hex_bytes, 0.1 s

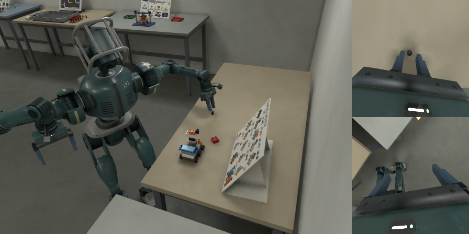R -496 691 782, 0 100 0, -81 0 -58, 110. L 152 948 1423, 21 96 -15, -57 0 -82, 30. Base. Camera 996, -4 58 82, 100 7 0

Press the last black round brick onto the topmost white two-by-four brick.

8008008008008008000008008008008067F67FAB96800800800
